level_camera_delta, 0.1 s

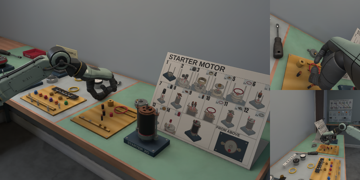R -122 505 1021, 21 97 10, 86 -23 45, 2, tips 22 41 129, 24 72 130, 8 52 90, -13 48 80. Base. Camera 580, 0 42 91, 100 1 0

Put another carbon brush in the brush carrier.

R488512512501501499501t500500500i500500500m500500499r500500500 B500500500
